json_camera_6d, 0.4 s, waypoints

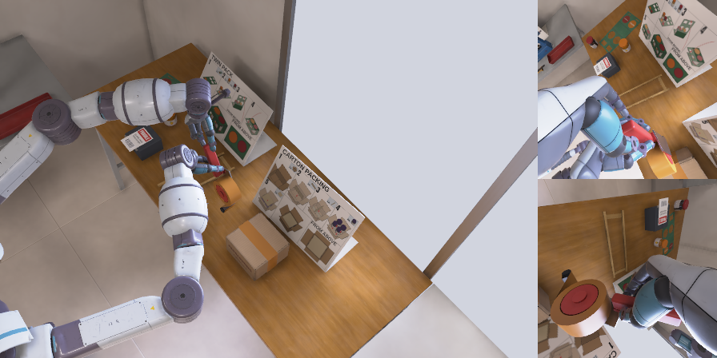R -192 -42 1831, 78 11 62, -58 -23 78, 16, tips 21 40 153, 29 76 154, 6 75 154. L -217 -123 1781, 25 81 53, 60 29 -74, 28, tips 22 -24 153, 22 -92 155, 9 -54 93. Base. Camera 1828, 5 -54 -84
{"right": {"position": [-0.192, -0.042, 1.831], "rotation": [-0.228, 0.967, 0.111, -0.584, -0.227, 0.779], "gripper": 0.016, "thumb": [0.021, 0.040, 0.153], "index": [0.029, 0.076, 0.154], "middle": [0.006, 0.075, 0.154]}, "left": {"position": [-0.217, -0.123, 1.781], "rotation": [0.756, -0.505, 0.417, 0.604, 0.293, -0.741], "gripper": 0.028, "thumb": [0.022, -0.024, 0.153], "index": [0.022, -0.092, 0.155], "middle": [0.009, -0.054, 0.093]}, "base": [0.000, 0.000, 0.000]}

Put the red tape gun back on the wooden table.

{"right": {"position": [-0.193, -0.043, 1.830], "rotation": [-0.225, 0.968, 0.107, -0.582, -0.221, 0.783], "gripper": 0.000, "thumb": [0.021, 0.071, 0.140], "index": [0.029, 0.055, 0.145], "middle": [0.006, 0.067, 0.151]}, "left": {"position": [-0.227, -0.149, 1.763], "rotation": [0.756, -0.504, 0.416, 0.604, 0.293, -0.742], "gripper": 0.031, "thumb": [0.022, -0.022, 0.153], "index": [0.022, -0.094, 0.155], "middle": [0.009, -0.054, 0.093]}, "base": [0.000, 0.000, 0.000]}
